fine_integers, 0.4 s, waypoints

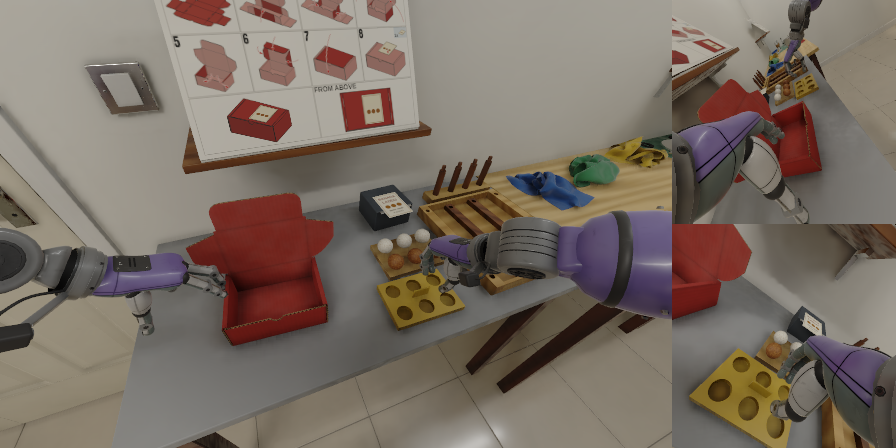R 428 -313 78, 0 0 -100, 100 7 0, 33, tips 15 23 124, 24 70 125, 6 71 125, -10 40 66. L 447 162 138, 2 -7 -100, -34 94 -8, 96, tips 15 12 123, 24 -106 124, 6 -106 125, -10 -40 67. Base. Head -15 42. Camera 164 -22 530, 72 -19 -67, -26 -97 0
42834,-31301,7794,-21469,-22935,17,3320,1493,2262,12416,2352,7050,12516,588,7115,12517,-995,4032,6633,44713,16193,13776,-5374,30854,-1199,9600,1491,1220,12301,2373,-10580,12411,640,-10598,12503,-993,-4031,6657,0,0,0,-2621,7318

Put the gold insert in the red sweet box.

43404,-29176,7794,-21285,-23127,35,3359,1504,2232,12422,2374,7033,12490,586,7134,12523,-1001,4061,6623,44782,16194,13795,-5372,30870,-1156,9600,1496,1237,12246,2369,-10598,12405,636,-10616,12501,-995,-4031,6647,-19,20,1,-2624,7319
